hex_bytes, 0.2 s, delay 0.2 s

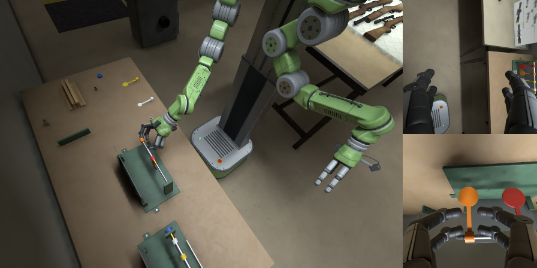R -150 852 435, -65 63 -43, 54 -1 -84, 24, tips 18 -20 130, 18 20 131, -18 21 131, -18 -20 131. L 560 688 241, -17 86 -48, -78 -41 -46, 126, tips 18 74 147, 18 -74 147, -18 -74 147, -18 74 147. Base. Camera 948, 10 86 50, 99 -12 0

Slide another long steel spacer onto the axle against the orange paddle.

8017F773F7EC813872CEB8008008008008008008007F27FD800800800800800800800800800000800800800800800800800800800800800800800800800
